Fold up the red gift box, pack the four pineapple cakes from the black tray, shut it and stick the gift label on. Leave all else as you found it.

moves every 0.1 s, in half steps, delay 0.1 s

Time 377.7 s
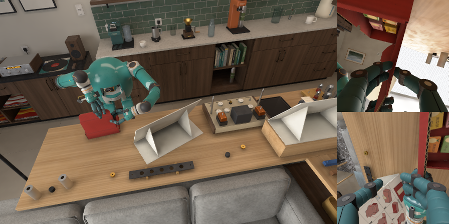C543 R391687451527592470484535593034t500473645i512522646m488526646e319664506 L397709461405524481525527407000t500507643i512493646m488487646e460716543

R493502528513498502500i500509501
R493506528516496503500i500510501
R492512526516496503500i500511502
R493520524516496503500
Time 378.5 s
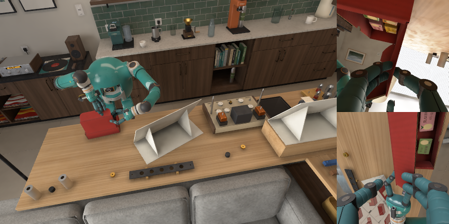C543 R389692462524596487480517596035t500473645i512524646m488526646e317666505 L397709461405524481525527407000t500507643i512493646m488487646e460716543

R498534505509498501500i500512502
R498536501
R498534501503498501500 L501514497497498497500
R497524510499496504500i500513503 L498508507483498493500t500485492i500518490m500519491
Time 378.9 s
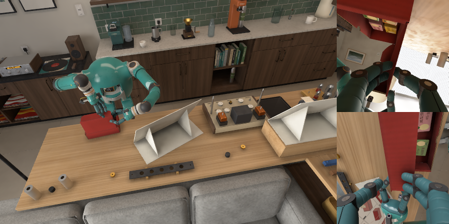C543 R389697463523597491479514597036t500473645i512526646m488526646e315668503 L397709461405524480526525407000t500507643i512493646m488487646e460716543

R497514516498496505500 L496504514476500492500
R497512510
R498510501 L500506500495498498500
R499510496500500500500i500507502
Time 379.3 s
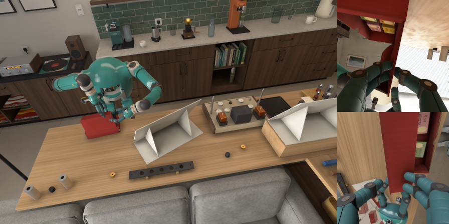C543 R388698465521597490477515596038t500473645i512529647m488526646e314668503 L396709463406525478526514405000t500507644i512493645m488488645e463718546

Ri500506502
L502504495t500491496i500512495m500511496
Ri500504501 L501500496499498498500t500498499i500502499m500502499
L501498497497498499500t500501500i500499500m500499500
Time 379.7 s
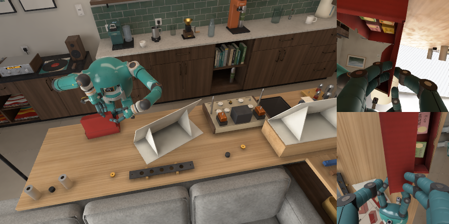C543 R388698465521597490477515596037t500473645i512529647m488526646e314668503 L396709463406525477527513405000t500508644i512492646m488488645e463718546

Ri500504501 Lt500502500i500498500m500497500
Ri500503501 Lt500504500i500497500m500497500
Ri500501501 Lt500508500i500493500m500494500
Ri500500501 L511496502501500497500t500517501i500482500m500483500
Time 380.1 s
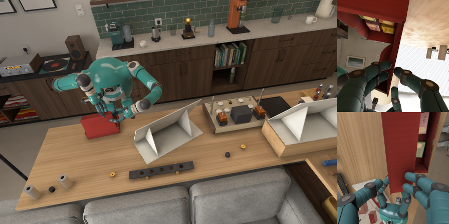C543 R388698465521597490477515596038t500473645i512531647m488526646e314668503 L396709463406526476527512405009t500512644i512488646m488484646e464718546

Ri500499501 L537496508502502493500t500524501i500477500m500475500
Ri500498501 L560494515503502490500t500525501i500476500m500465499
Ri500497500 L570498518504502488500i500484500m500477499
Ri500496500 L569502516502502482500m500494500
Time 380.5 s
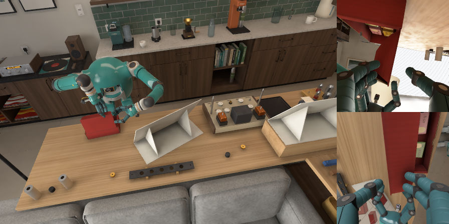C543 R388699465521597490477515596038t500473645i512530648m488526646e314668503 L405708465407531478527512405059t500536645i512465646m488457646e466715548

R499506496500500500500i500496500 L567512510495508468500m500506501
Ri500496500 L560522506487514456500
L540532500481520445500
L522542496478522438500
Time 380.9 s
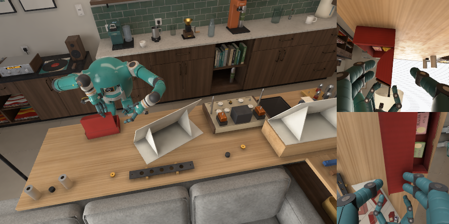C543 R388699465520597490477515596036t500473645i512527647m488526646e314668503 L419712467417552481522500402066t500542645i512460646m488458647e468708549

Ri500498500 L501550497478526438500
L481562500481530441500
L457572505485532446500
L450564507489528457500
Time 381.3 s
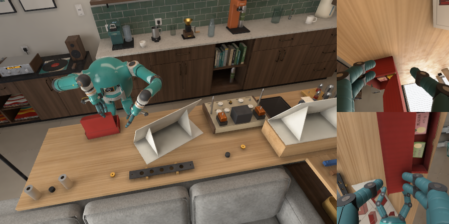C543 R388699465520597490477515596035t500473645i512525647m488526646e314668503 L417726468447584486493479402065t500542645i512460646m488459647e463701545

L470536504494516477500
L492510501
Ri500500499
Ri500500499
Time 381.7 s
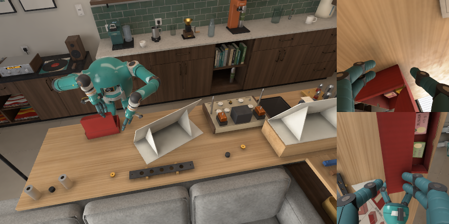C543 R388699465520597490477515596035t500473645i512525647m488526646e314668503 L413731468455588487484478404065t500542645i512460646m488459647e461701544

Ri500501500 L492504496
R498508494497504499500 L472510493500504500500
R498508494497506499500 L456514495500506500500
R499508496 L455514499500506500500
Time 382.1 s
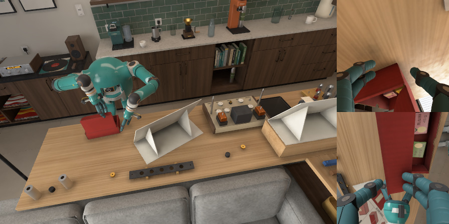C543 R388699465521597488479516596036t500473645i512526646m488526646e313668503 L407733467455588488482478404065t500542645i512460646m488459647e458702542

R499508503 L465512504
R495512517497498499500i500501501 L482506510
R493518528496496499500 L492502513
R492520531494494500500 L499500509
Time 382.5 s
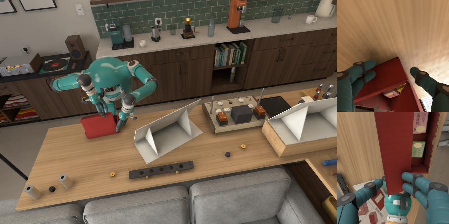C543 R388701468521597487478518596035t500473645i512525646m488526646e309669503 L403734469455588488481478405065t500542645i512460646m488459647e458703542

R494522530494494500500e466498499
R494524530496494499500
R494520525497496499500i500503501
R496514512498498501500i500502501
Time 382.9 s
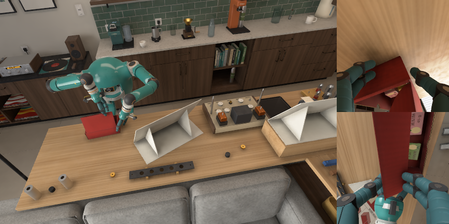C543 R387704474522596484475522594036t500472645i512526646m488526646e304668502 L403734470455588488481478405065t500542645i512460646m488459647e459703542

R497508503i500502501
hold
Ri500501501
Ri500500501
R496510506500498500500t500499500i500494500m500496500
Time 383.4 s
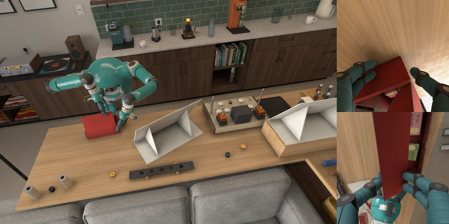C543 R386705475521596483474522594037t500472645i512527647m488526646e303668502 L403734470454588489481478404065t500542645i512460646m488459647e459703542

R491520518498496501500
R488528526491496499500i500493499m500496500
R489532527482498498500i500499499m500496500
R489532527473498497500t500506499i500495499
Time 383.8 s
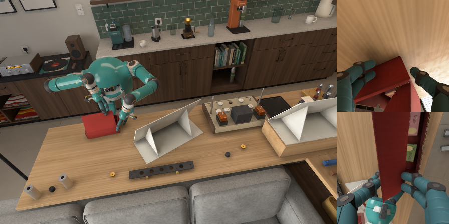C543 R385708479522595479472527592036t500469645i512523647m488522646e298669502 L403734470454588489481478405065t500542645i512460646m488459647e459703542

R490534525468500494500i500495499
R491536522464500494500i500494499e469496507
R492538520464500494500t500505499i500493498m500499499e477496506
R491542518463500492500
